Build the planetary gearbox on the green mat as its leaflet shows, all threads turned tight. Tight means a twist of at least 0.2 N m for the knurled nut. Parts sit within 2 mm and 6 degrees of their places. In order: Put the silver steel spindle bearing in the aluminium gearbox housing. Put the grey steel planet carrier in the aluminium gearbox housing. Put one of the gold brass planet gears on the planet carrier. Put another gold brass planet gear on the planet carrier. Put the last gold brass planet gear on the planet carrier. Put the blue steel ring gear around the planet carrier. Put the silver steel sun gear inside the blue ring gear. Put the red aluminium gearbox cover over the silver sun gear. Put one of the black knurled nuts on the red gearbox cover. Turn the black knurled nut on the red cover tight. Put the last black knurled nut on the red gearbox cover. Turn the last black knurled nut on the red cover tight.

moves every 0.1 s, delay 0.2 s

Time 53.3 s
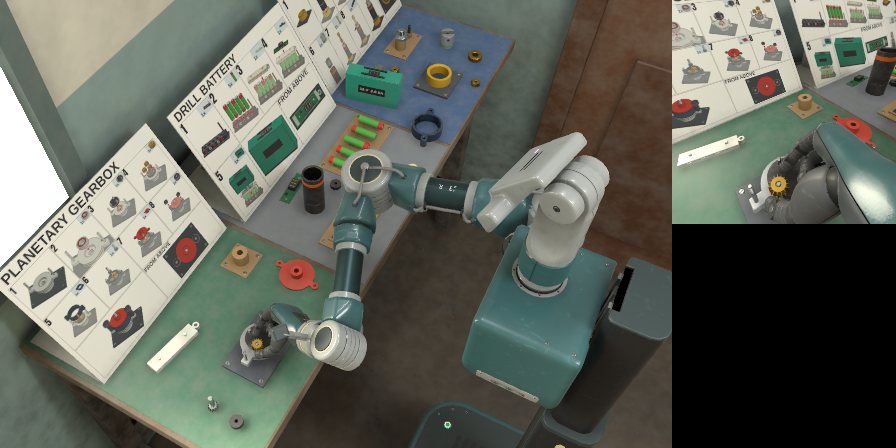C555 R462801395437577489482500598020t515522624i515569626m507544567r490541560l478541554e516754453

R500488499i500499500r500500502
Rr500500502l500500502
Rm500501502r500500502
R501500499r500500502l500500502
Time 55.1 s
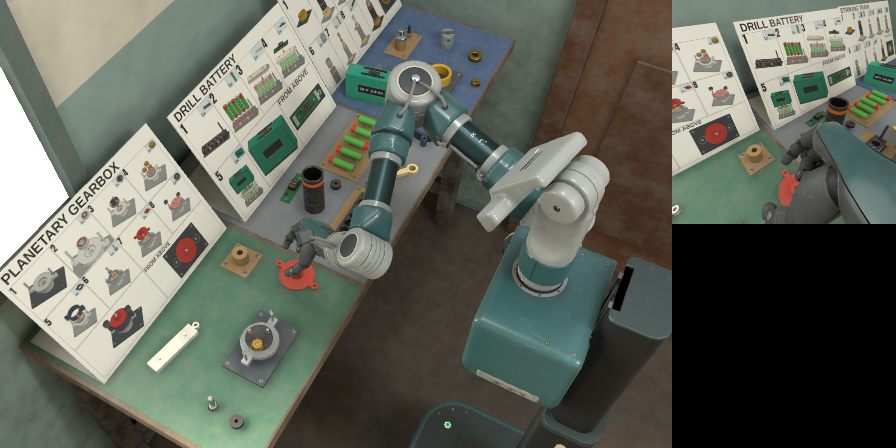C555 R477780431441580494490500599030t515516624i515578625m506544574r490540566l479539560e537725482

R521492547500503497500
R521493548501503497500
R521493547501503498500
R521494547501504498500
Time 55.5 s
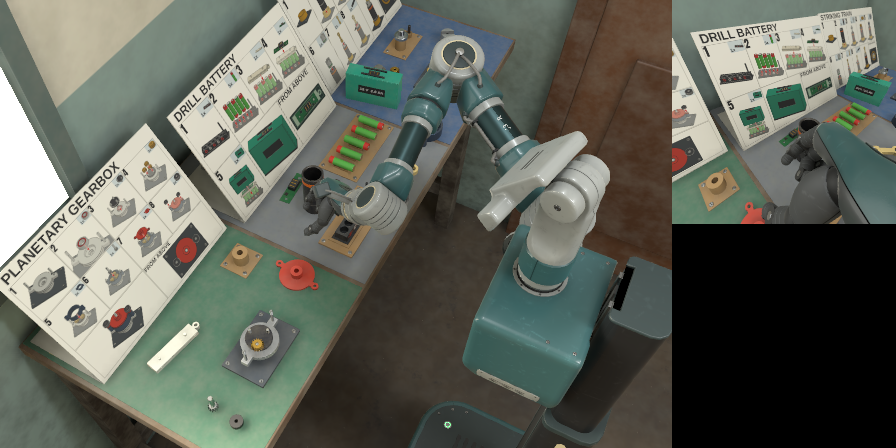C555 R487776452444583496494500600030t515516624i515578625m506544574r490540566l479539560e558723496

R521496547500504498500
R521497548500503498500
R521496548501503498500e552508504
R521497548501503497500
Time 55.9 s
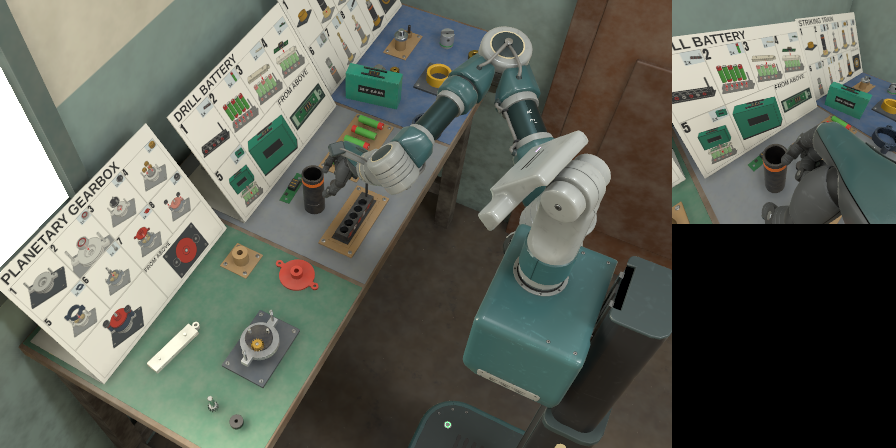C555 R496774474446584499499500600030t515516624i515578625m506544574r490540566l479539560e582726503

R520498547500503497500
R521499548500503498500
R521500549500503498500
R521501548501504498500
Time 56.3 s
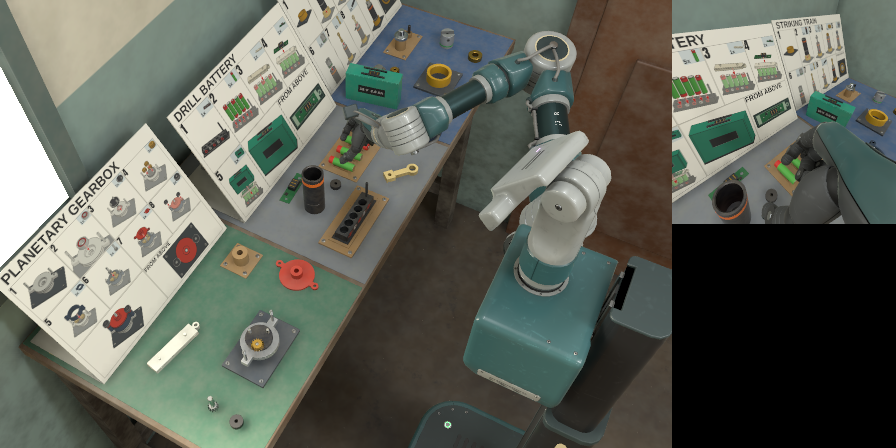C555 R505774495450587501503500600030t515516624i515578625m506544574r490540566l479539560e603730504

R521501548501504498500
R520502548500503498500
R521503548500503498500
R521504547500503498500
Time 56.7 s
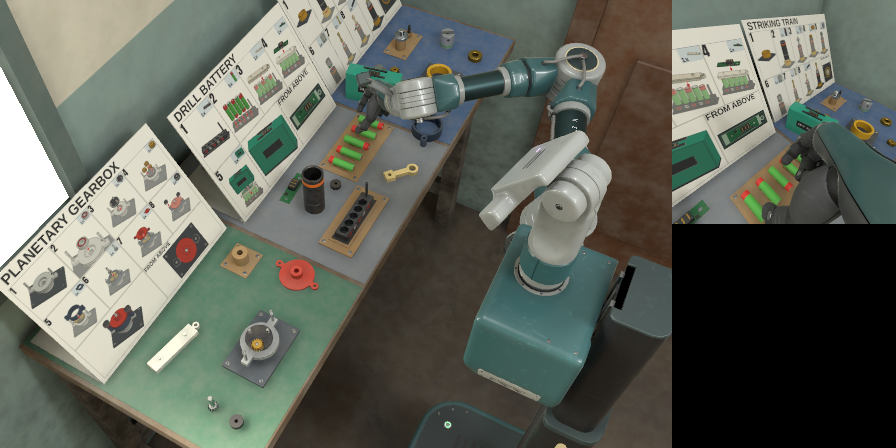C555 R512774514452588504507500600030t515516624i515578625m506544574r490540566l479539560e617736502

R520504547500503498500
R520506548500503498500
R520507548501504498500
R520507548501504498500
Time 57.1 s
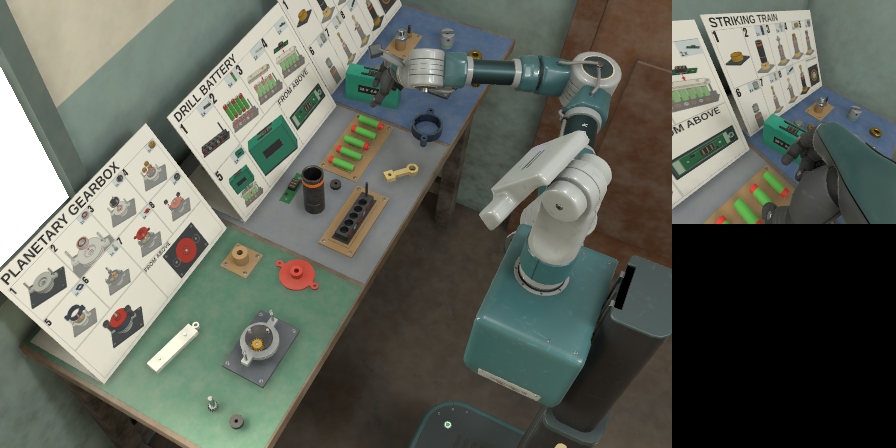C555 R522776538456590504512501599030t515516624i515578625m506544574r490540566l479539560e624739500

R519509547500503498500
R519511547500503498500
R519512546500503497500e491496503
R518514546500503497500e486495504
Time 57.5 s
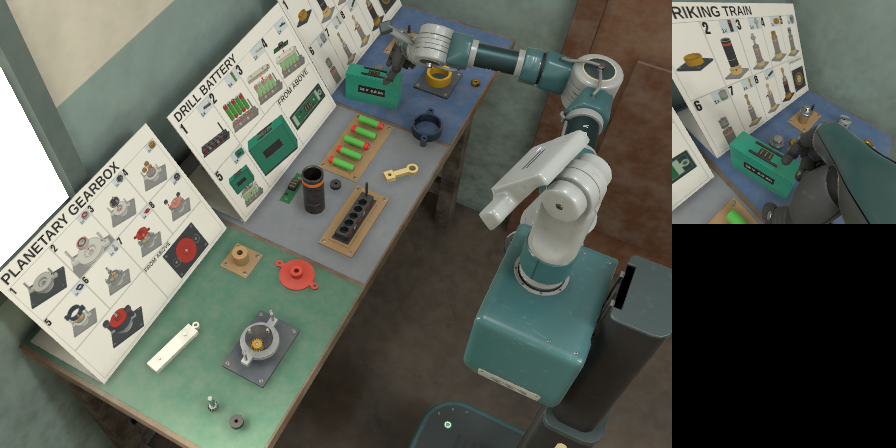C555 R531780560459591506516501599030t515516624i515578625m506544574r490540566l479539560e624740500

R517518545501503498500e482496505
R516522544501504498500e477498507
R513525541500504498500e472499507
R510531535500503498500e466502509
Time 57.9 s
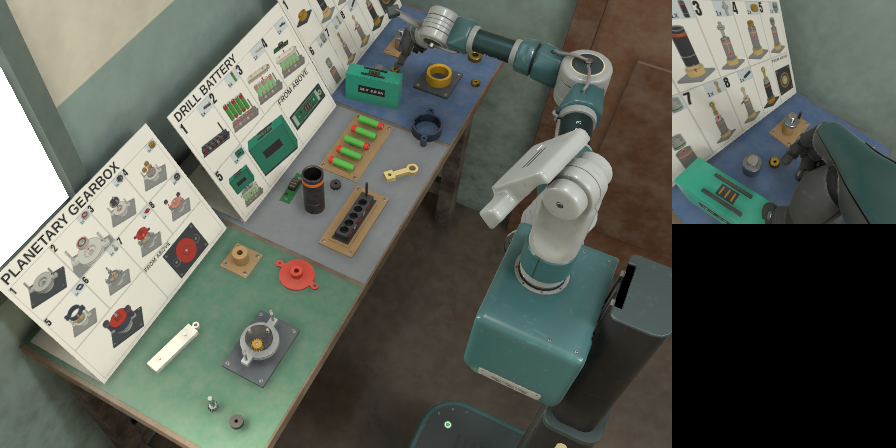C555 R539787581463593507520501598030t515516624i515578625m506544574r490540566l479539560e619738502

R505534525501503498500
R499532513
R496523504
R498509499500501500500
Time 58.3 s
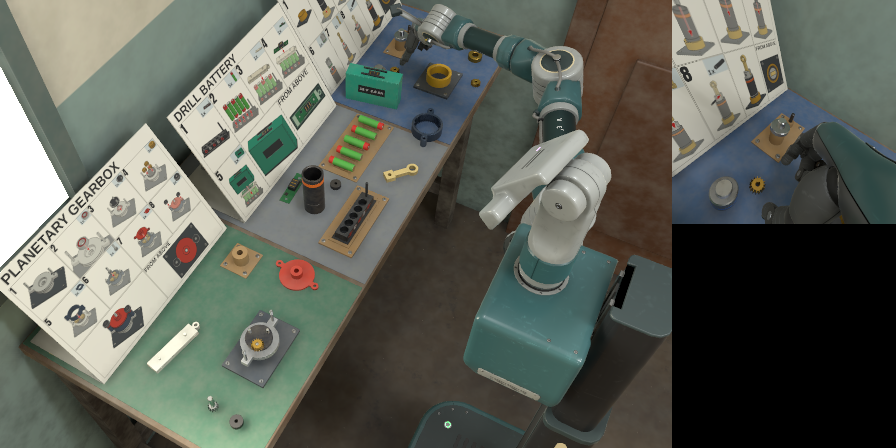C555 R544800597467594508525500597030t515516624i515578625m506544574r490540566l479539560e607739504

hold
hold
R500499498
R498503499t500505500i500495500
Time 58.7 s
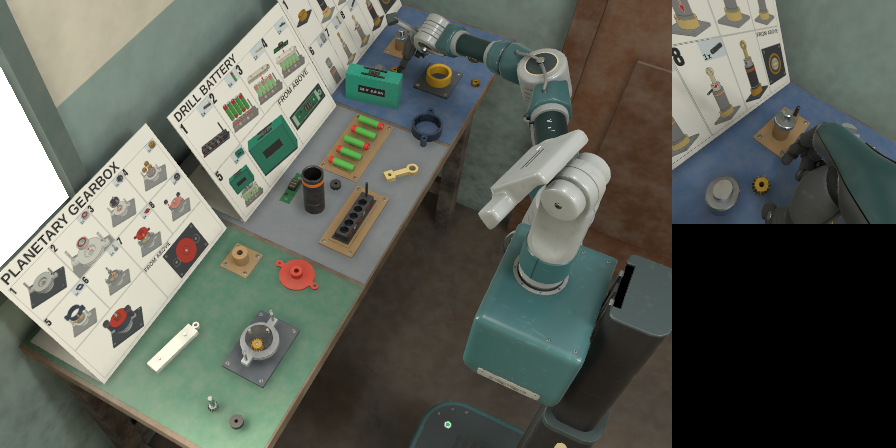C555 R543806598467594509526500597030t515516624i515578625m506544574r490540566l479539560e603741505

R494509501
R491513501t500505500i500495500
R492513500t500504500i500495500
R495512499i500495500
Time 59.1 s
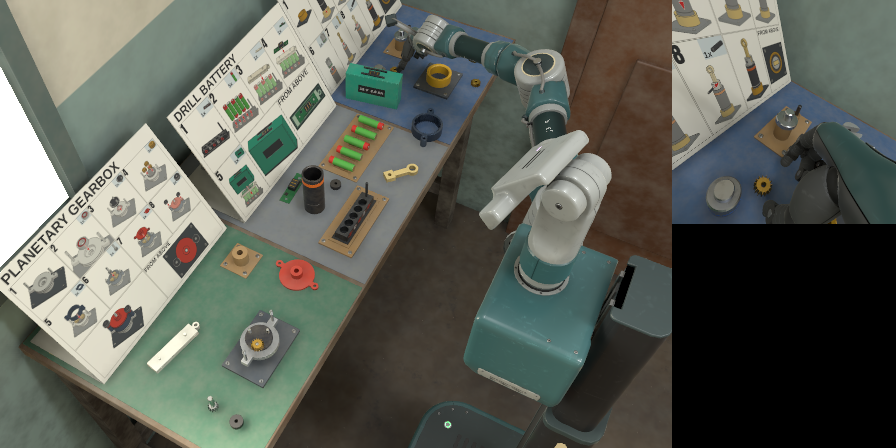C555 R542809599467594509526500597025t515519624i515575626m506544574r490540566l479539560e601741505

R497511499t500503500i500495500
R498507498t500503500i500495500
R499503498t500504500i500495500
Ri500494500
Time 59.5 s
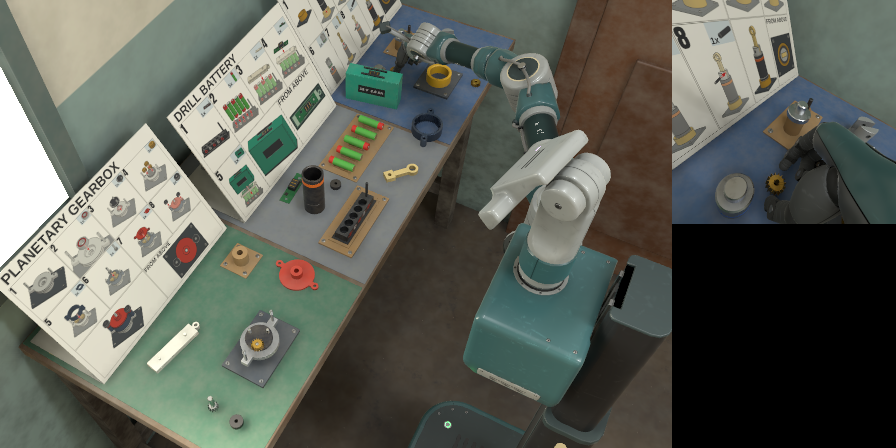C555 R539814600467594509526500597019t516523624i515570626m506544574r490540566l479539560e595744506

Rt499504500i500494500
Rt499504500i500493499
Rt499499500i500494499
Rt501503499i501493498m500500499r500500499l500500499
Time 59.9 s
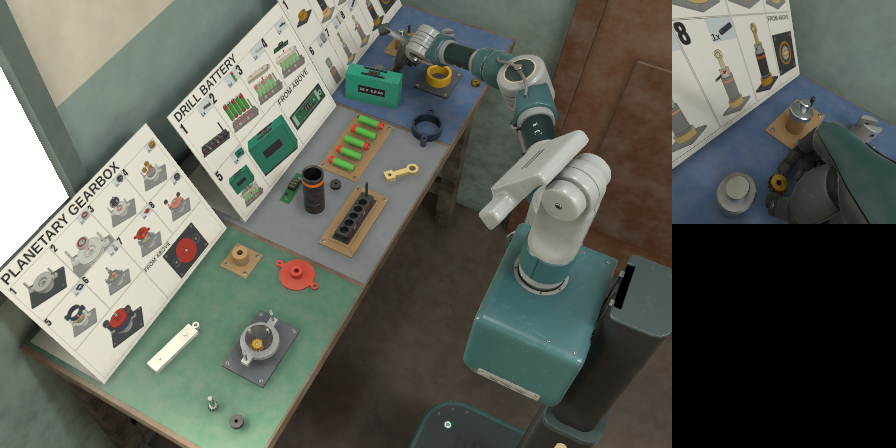C555 R538815600467594509526500597013t515527624i515565626m506544574r490540566l479539560e595745506

Rt501508498i502490497m500500497r500500497l501500498
Rt501513497i502488496l501500497
R500497497m500500497r500500497
R501492497t501510498i501491498m500500497r500500497l501500497
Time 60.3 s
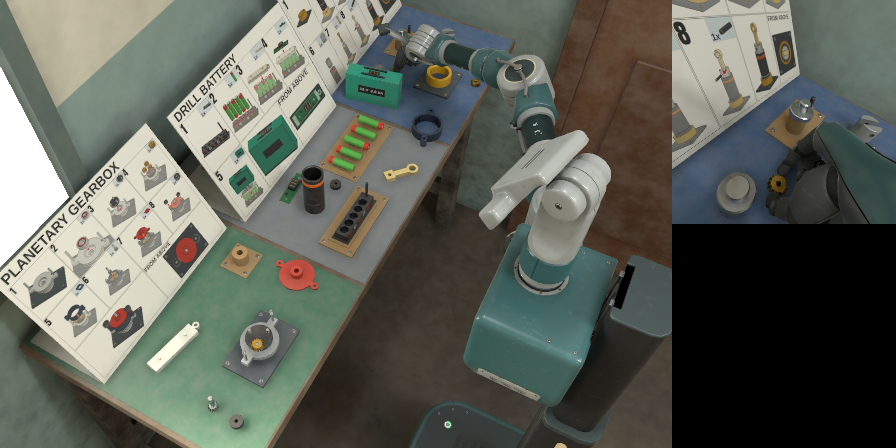C555 R538815600467594509526500597011t515527624i516562626m506544573r490540565l479539559e595745506

R501486498t501509498i501492498m500500497r500500497
R501481498t500506499i500495499m500500497r500500497l500500498
R501475497m500500497r500501498l500501498
R501468497t501506499
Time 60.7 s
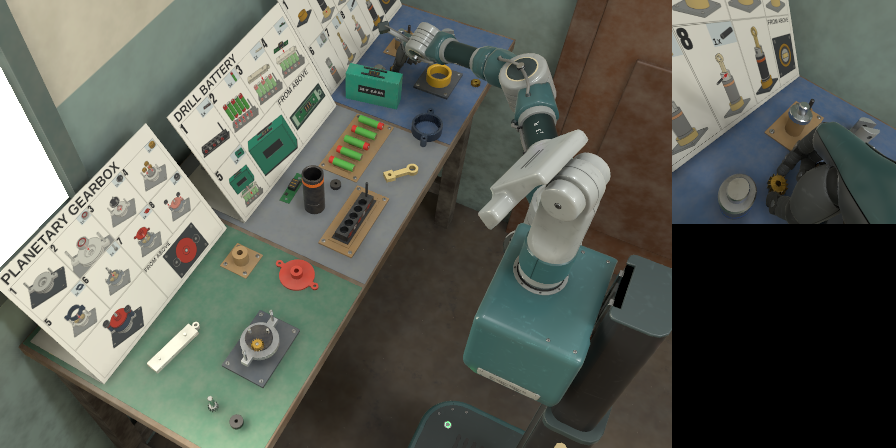C555 R538813600467594509526500597011t515527624i516562626m506544569r490540561l479539556e596744506

R501463497l500501499
R500462497
R500464498
R501469498
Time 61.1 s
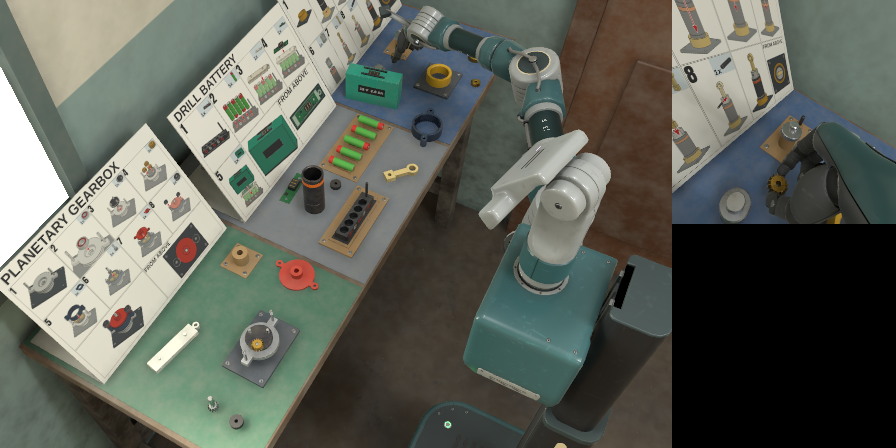C555 R538800600467594509526500597011t515527624i515563626m506544567r490541559l479540554e599739505

R501478498
R501489497
hold
hold
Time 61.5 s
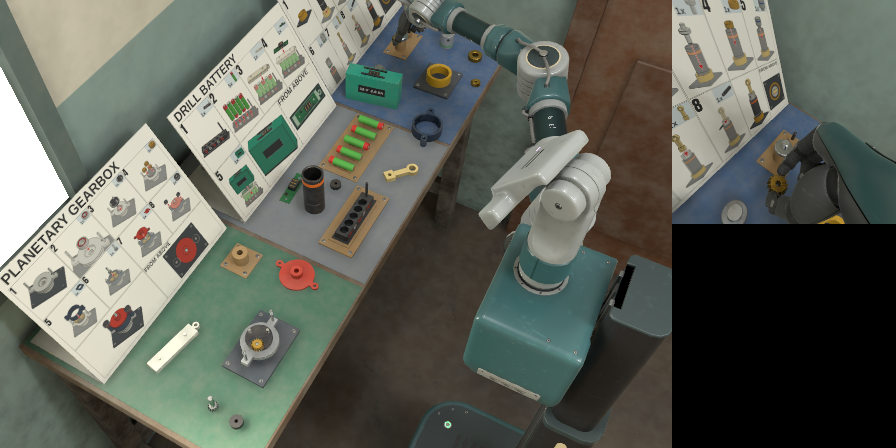C555 R538788600467594509526500597011t516527624i515563626m506544566r490541559l479540553e601736505

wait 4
R500498497
hold
hold
hold
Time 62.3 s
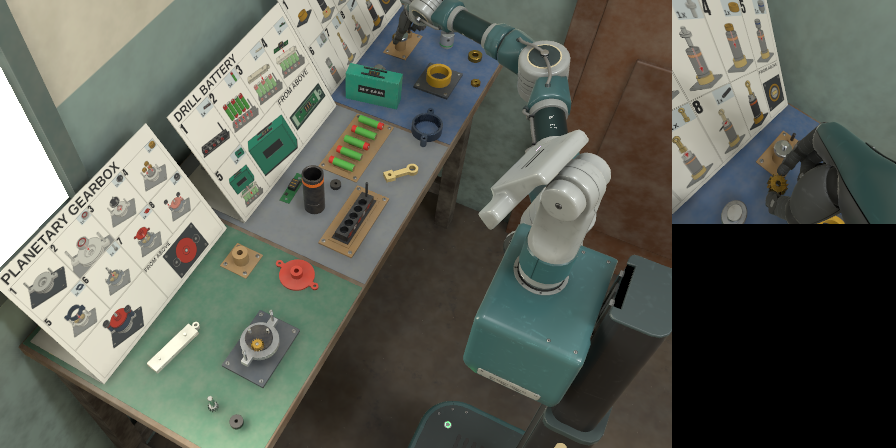C555 R538787600467594509526500597011t516527624i515563626m506544566r490541559l479540553e601736505

R501499498 B501505500
B502517500
B504532500
B505541500
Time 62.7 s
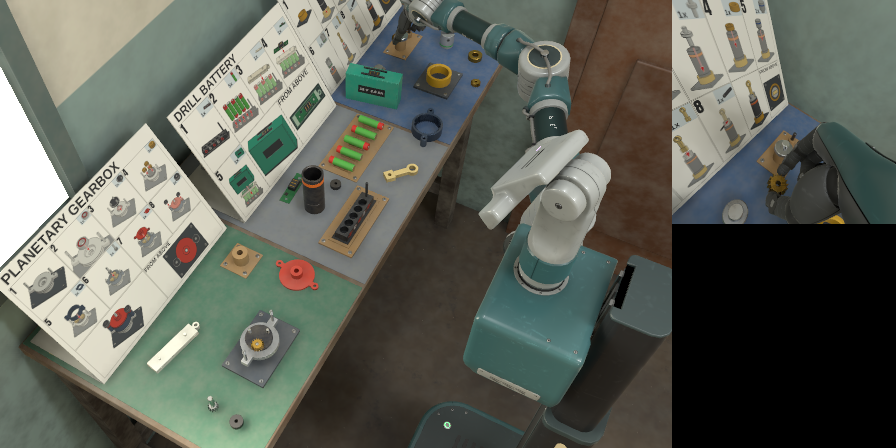C555 R538787599467594508526500597011t516527624i515563626m506544566r490541559l479540553e601736505

B504540500
Rt499506498 B503528500
hold
hold
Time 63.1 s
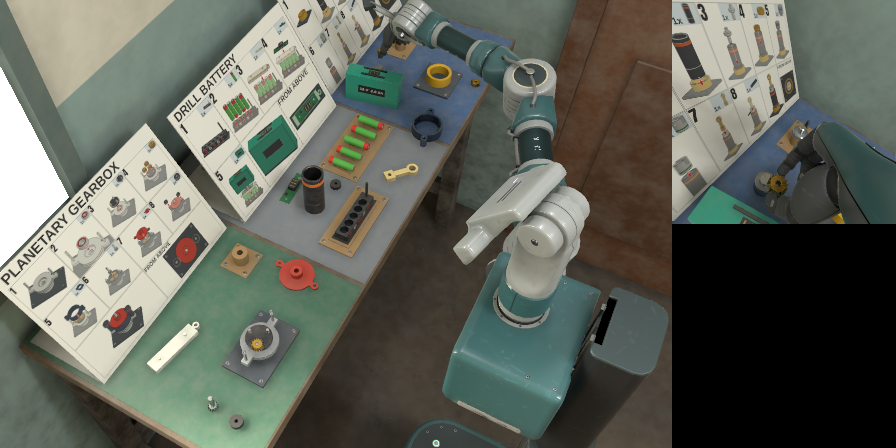C555 R527786584467594509526500597011t516527624i515563626m506544566r490541559l479540553e592735492

hold
hold
hold
hold
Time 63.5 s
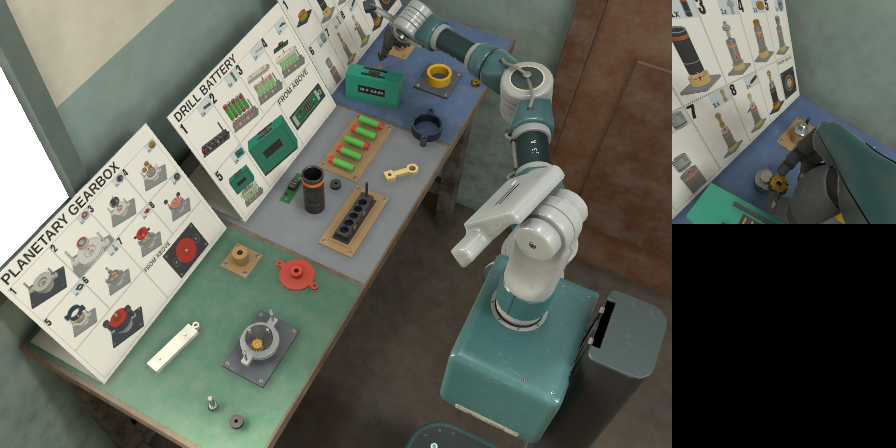C555 R529788586467594508526501597011t514527624i515563626m506544566r490541559l479540553e590736490

hold
hold
Rt501506499
hold
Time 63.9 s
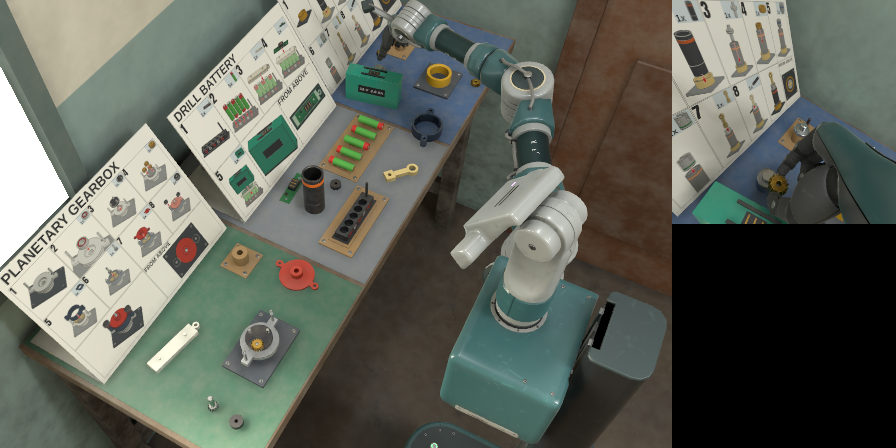C555 R528787584467594509526500597011t514527624i515563626m506544566r490541559l479540553e591736490

R499497494500499500500
R496491483500497500500
R492485471500494500500
R488483459500492500500
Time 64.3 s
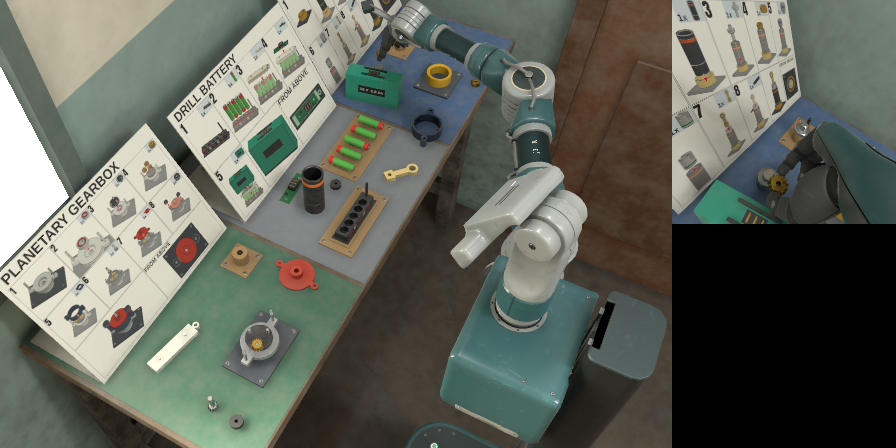C555 R527787583467594508525500597011t515527624i515563626m506544566r490541559l479540553e591736490

R484483452500491500500t501507499i501494498
R482485449500490500500t501508499i501492498r500501499
R482487448500490500500t501509498i501491497m500500498l500501499
R483490448500490500500t502510497i502490497r500501498
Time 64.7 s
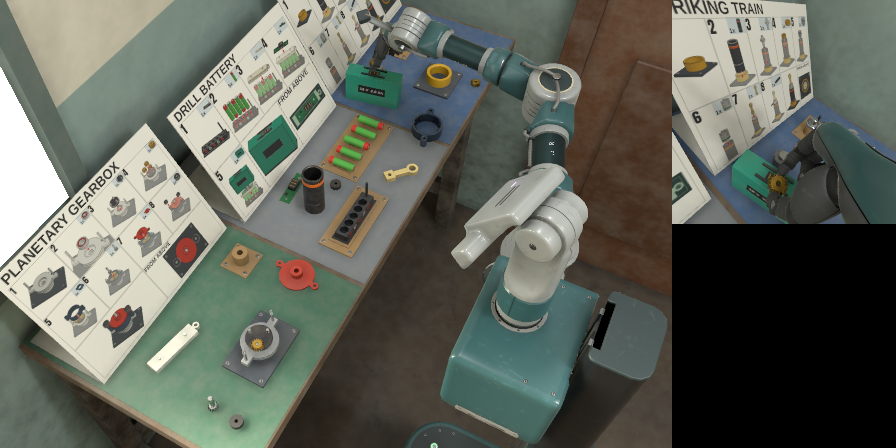C555 R522780566466594505513500599011t515527624i515562626m506544566r490541559l479540553e601735488

R483491447500489500500t502512497i502489497m500501498l500501498
R482492447499489500500m500501498r499501498
R482493447499490500500
R482494447499490500500i501488496
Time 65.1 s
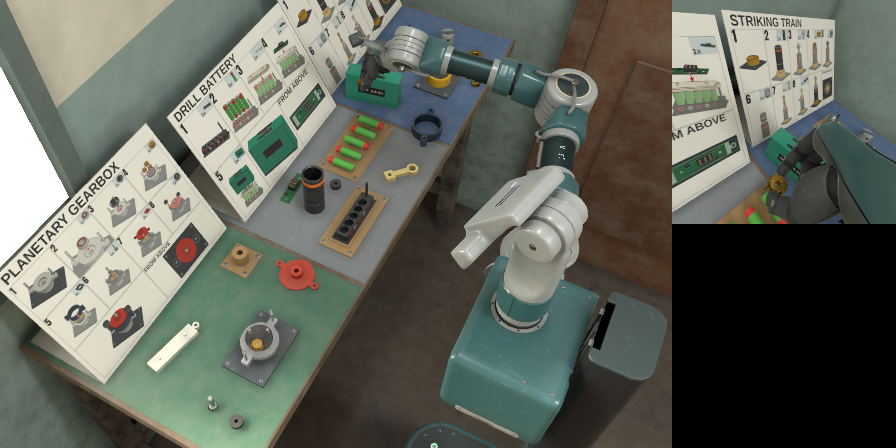C555 R514776544466594500498499600011t516528624i516562626m506545564r490542557l478541552e609737486

R482495446499489500500t500511497
R481496446500489500500e497496500
R482497447500490500500e495494501
R482497447499490500500e493494502
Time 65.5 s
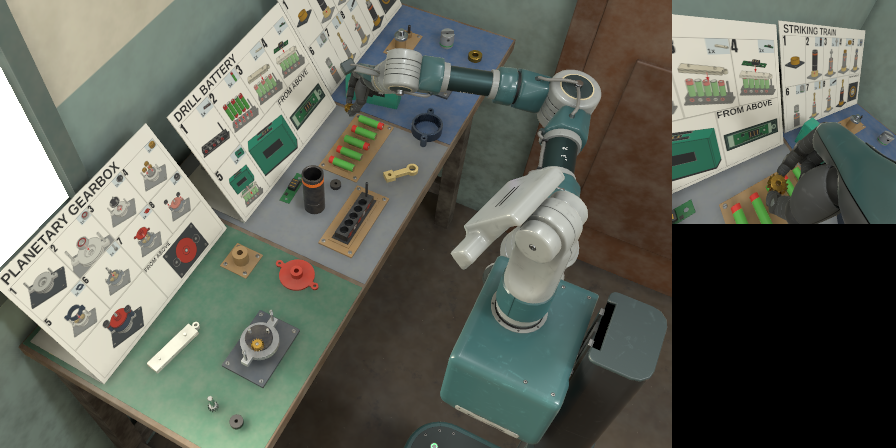C555 R506774521466594495483500599011t516528624i515562626m506545563r490543556l478542551e610737486

R482499447499489500500
R482499447500489500500t501509498i501492498
R482500447500490500500
R482500447500490500500t501508498
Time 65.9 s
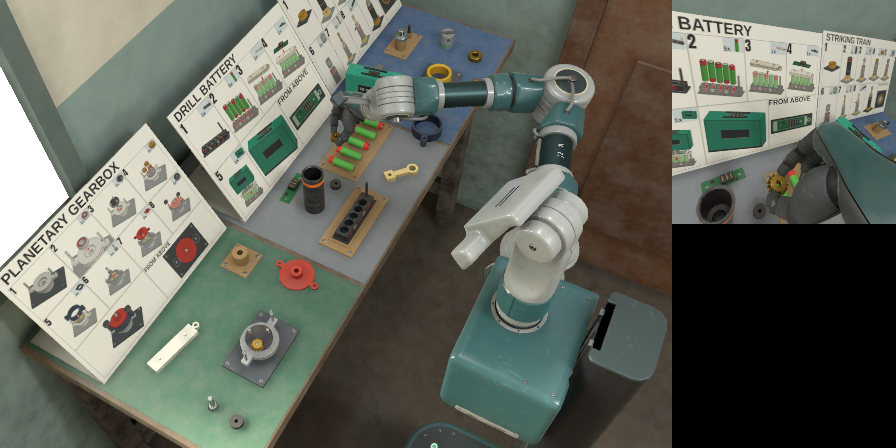C555 R498773499467594490469499595011t515527624i515562626m506545563r490543556l478542551e606735487

R482501447499490500500t501509498i502491497e478489503
R482501447499490500500t501511498i502490497
R483502447500490500500
R483504447500490500500t501511497
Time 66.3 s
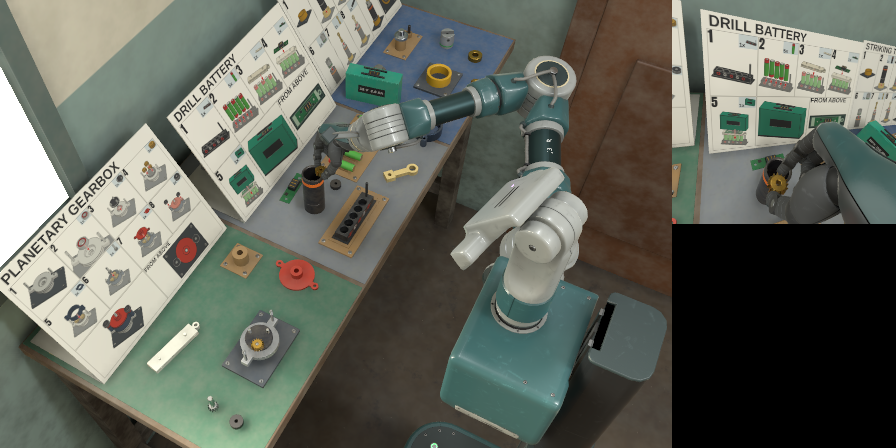C555 R491773476469594485455500589011t516527624i516562626m506545563r490543556l478542551e597731489

R482504448500490500500t501512497i501489497
R482504448500489500500t501511497i501490497e462488497
R482505447500489500500t501511497i502488497e460488495
R483506448500490500500i502489497e458491493
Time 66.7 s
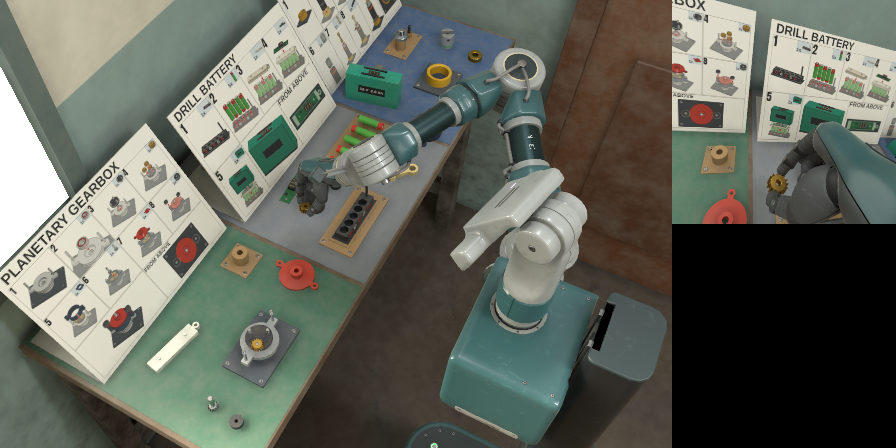C555 R483775454472594481442500582011t516528624i515563626m506545563r490543556l478542551e582726489

R483509448500490500500t500507498i501492498e456495491
R482510448500490500500t500504499i500494498m500500501r500500501l500500501e455498489
R482512449500490500500t500505499m500499502e455500486
R483514450499490500500m500499503r500499502l501499502e456501482
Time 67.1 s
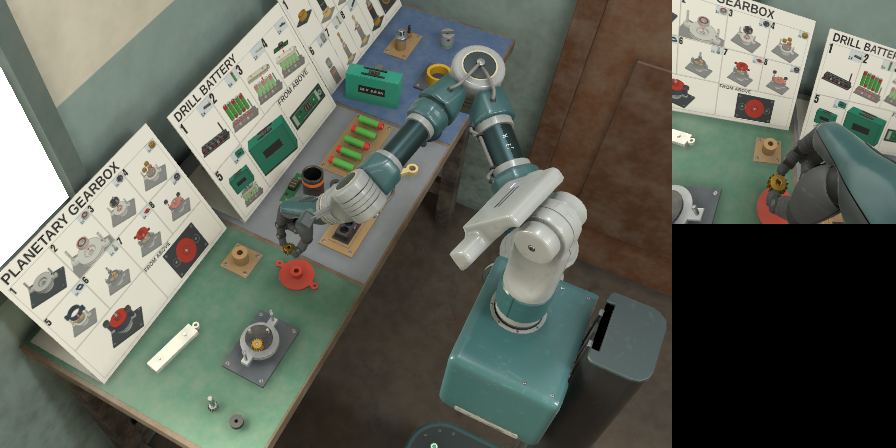C555 R475779431476594477430499572011t515528624i516563626m506545563r490543556l478542551e563722486

R484518451499490500500i501495499
R486523456500490500500
R488526465500492501500m500500501r500500501
R493526478500494501500t501507498i501492498
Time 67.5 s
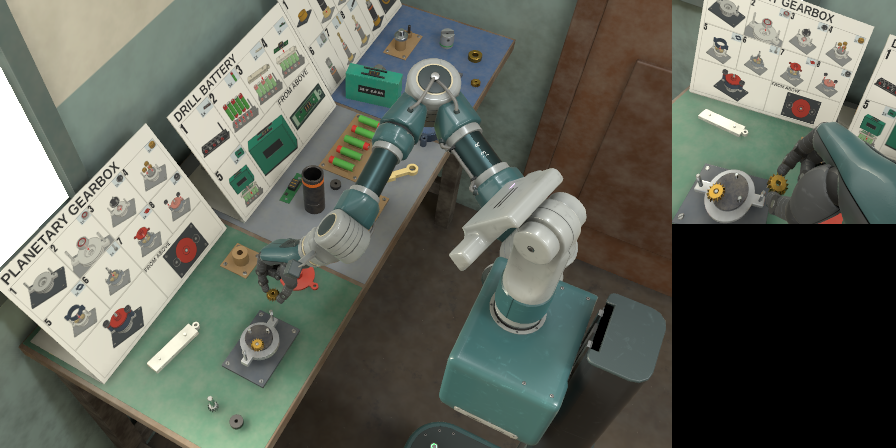C555 R468786410480594473420500561011t515527624i515563626m506544566r490542559l479541553e543722478

R497522490500496500500m500500499r500501499
R500512497t501505499i501494499
Rm500501500r500500499
Rt500505499i500494498m500500501r500499501
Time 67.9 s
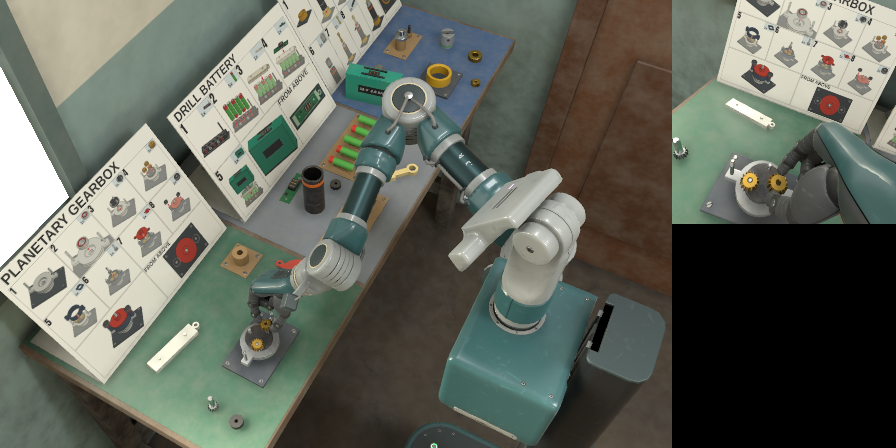C555 R465796402482594472416500554011t516528624i516563626m506544566r490542559l479541553e533729474

hold
hold
hold
R500500500
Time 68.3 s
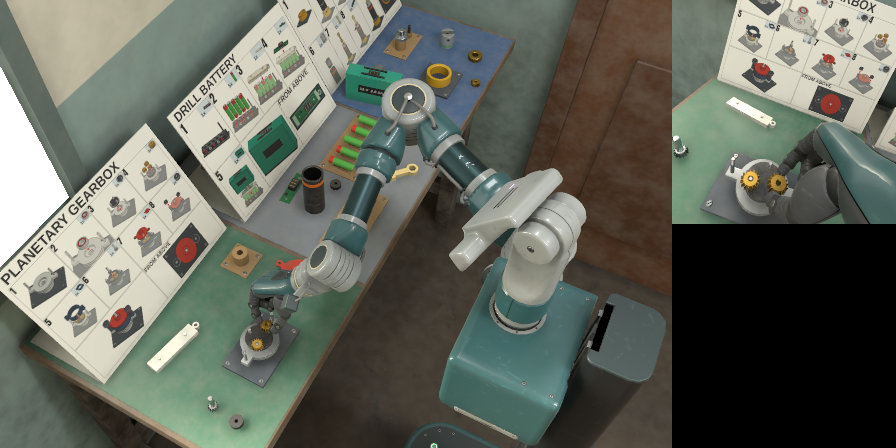C555 R466796402482594472416500554011t516527624i515563626m507544566r490541559l479541553e533730474

hold
R500500500
hold
hold
R501504498
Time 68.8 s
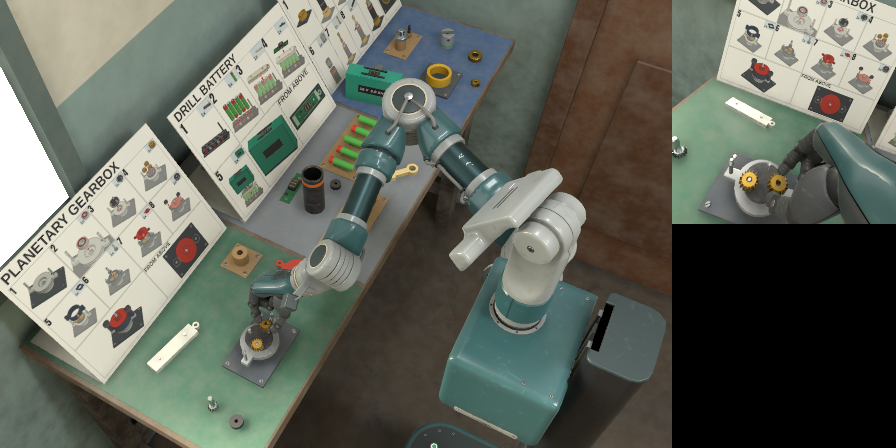C555 R465796403482594472416500554011t516527624i515563626m507544566r490541559l479541553e534730474

R501509498
R500510498
R500508498
R500508499
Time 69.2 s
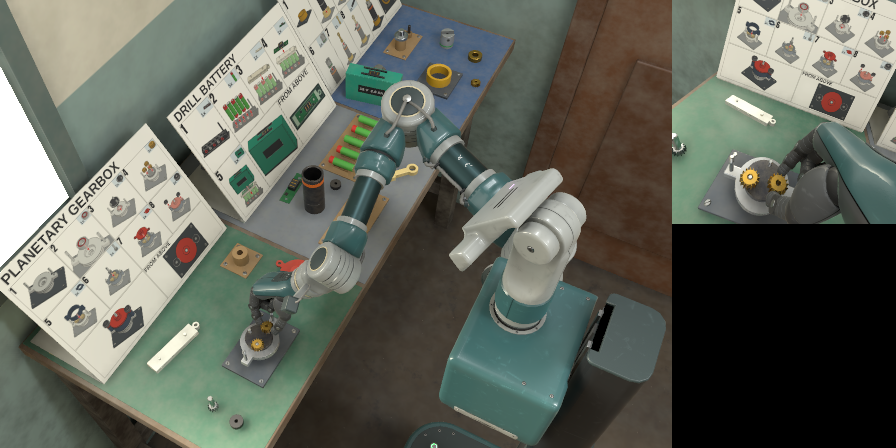C555 R465799403482594472416500554011t516527624i515563626m507544566r490541559l479541553e533731474

R500508500
R500506500
hold
Rt500507499i501495499
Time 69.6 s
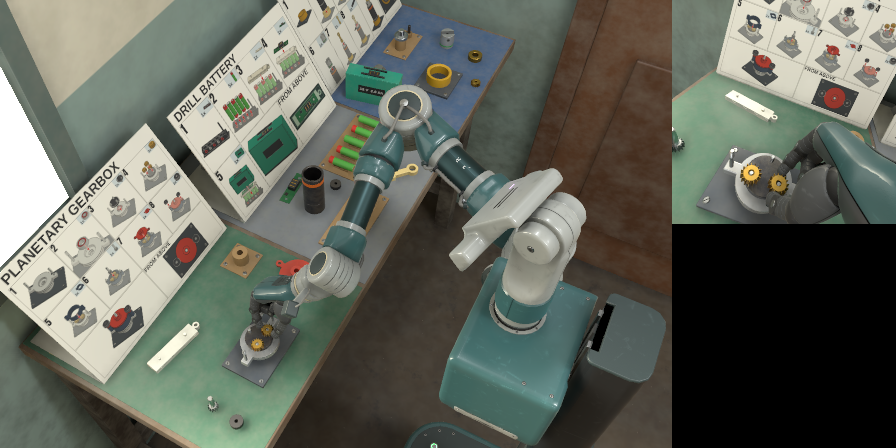C555 R465802403482594472416500554011t515527624i515563625m507544566r490541559l479541553e533733474

hold
Rt500505499i500497499
Rt500502500i500499500
R500500498500501500500t500499500i500501500
Rt500499500
Rt500498500i500502500
Rt500498500i499503500
